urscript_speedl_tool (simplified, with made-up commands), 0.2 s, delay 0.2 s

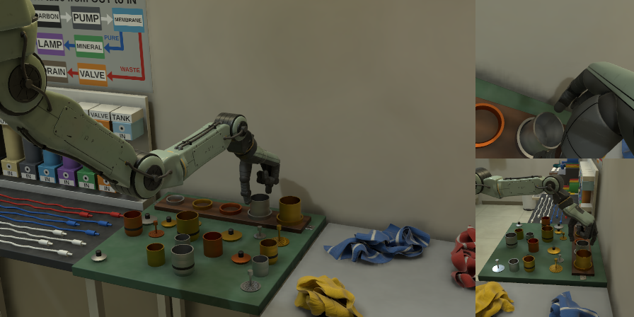R 29 811 1847, 0 100 0, 66 0 75, 45, tips 19 12 148, 19 99 150, 8 53 81, -13 49 72. Base. Camera 895, -1 36 93, 100 4 0

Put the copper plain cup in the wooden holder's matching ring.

speedl(in_tool([-0.021, -0.174, -0.021, 0.01, -0.01, -0.09]), a=5)
rq_move(153)
set_thumb([0.000, 0.000, 0.000])
set_index([0.000, 0.000, 0.000])
set_middle([0.000, -0.004, 0.009])
set_ring([0.000, 0.000, 0.000])
set_base([0.000, 0.000, 0.00])
